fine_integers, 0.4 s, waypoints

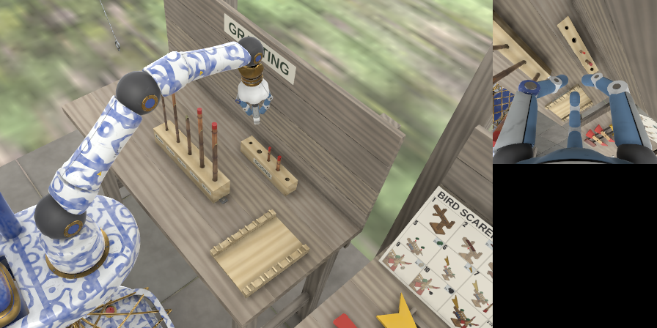R 675 71 1064, 16 1 -99, 47 -88 7, 26, tips 0 -21 146, 18 10 147, -18 10 146. Base. Camera 37 -704 2067, 39 49 -78, 82 -58 4
67535,7108,106401,30005,7670,2468,2582,0,-2093,14636,1818,1047,14666,-1809,1031,14647,0,0,0

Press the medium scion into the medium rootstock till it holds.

74077,1028,92495,29533,8593,2967,2554,0,-2102,14635,1773,1084,14663,-1803,1013,14651,-8,-3,0
